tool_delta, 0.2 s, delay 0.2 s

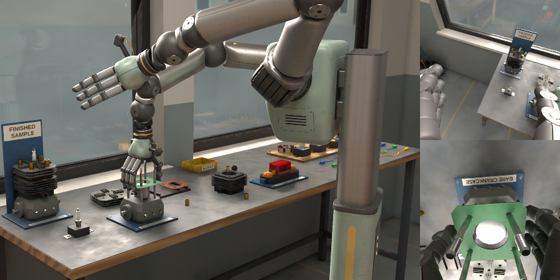R -204 529 1750, 1 100 1, -71 1 -70, 96, tips 0 -58 145, 23 56 147, 0 56 147, -23 56 147. L -263 193 1391, -77 50 39, 45 0 89, 126, tips 0 76 145, 23 -74 147, 0 -74 147, -23 -74 147. Base. Camera 661, 0 22 98, 100 -1 0

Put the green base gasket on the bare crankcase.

R499500505500500500502t500499500i500501500m500501500r500501500 L500500500 B500500500
